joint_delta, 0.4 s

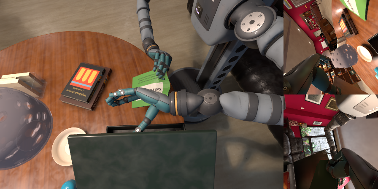R joints 59 33 -105 106 -137 -40 148, 314 134 228, 39 90 -18, -54 38 75, 0, tips 20 44 123, 22 52 126, 4 50 125, -13 53 120, -28 52 109. L joints 41 99 -49 127 11 -10 1, 487 305 340, 91 30 -27, -31 95 0, 96, tips 16 5 124, 21 -106 124, 4 -106 125, -13 -107 122, -28 -104 102. Torso joints 485. Camera 446 449 729, -6 -46 -89, -96 26 -7

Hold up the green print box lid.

R597478433510485523455500t498520490i497481492m501494497r500500500l500500500 L502500497500497501501500t499502499 T501
